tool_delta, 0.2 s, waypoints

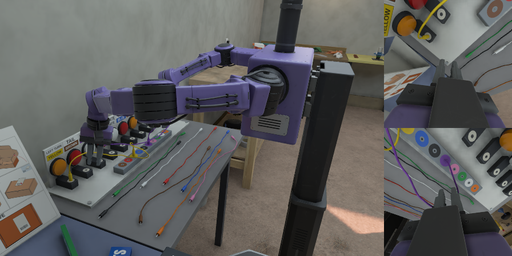R -105 500 1193, -11 99 11, -47 -14 87, 18. L -306 497 853, -17 99 -3, 98 17 12, 18. Base. Camera 634, 2 40 92, 100 -4 0

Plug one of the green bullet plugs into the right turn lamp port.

R459529506499478489500 L508536501502479515500 B500500501
